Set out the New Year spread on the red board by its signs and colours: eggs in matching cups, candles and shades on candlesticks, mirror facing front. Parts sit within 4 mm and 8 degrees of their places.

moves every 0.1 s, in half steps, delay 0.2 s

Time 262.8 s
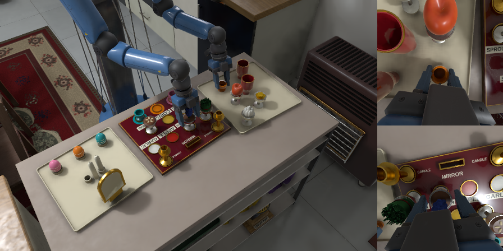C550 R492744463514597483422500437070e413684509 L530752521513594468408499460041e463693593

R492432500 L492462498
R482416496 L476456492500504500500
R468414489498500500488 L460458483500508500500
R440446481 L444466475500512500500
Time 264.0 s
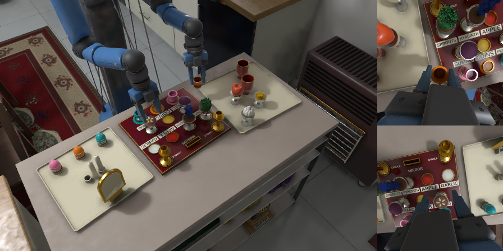C550 R454726451517596479422500437058e390691515 L499734508507594467402500480040e460692598

R403518470498500500500 L429486471498514502500
R405516470498500500500 L427490471498516502500
R405516470496500500500 L429498469500516502500
R403518470496500498500 L431506471500514500500
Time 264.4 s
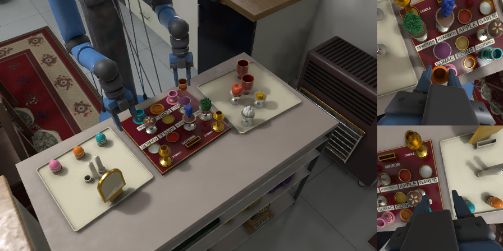C550 R435729445518596478422500437058e381692522 L485731502504594466401500490040e461692597

R403518470 L431514473500514500500
R403518470496502500500 L435526473500514502500
R405516468496502500500 L442534475500512502500
R409516470 L454538481500510500500
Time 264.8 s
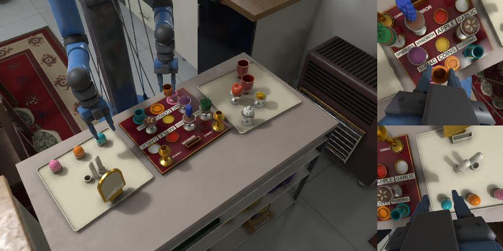C550 R411733437520595476422501437058e377693527 L468733494499594466400500503040e462693593

R415516472498500500500 L466536485500508500500
R432516479 L478526492
R454516487498500500500 L486518496498502500500
R474512491 L492510498498502500500
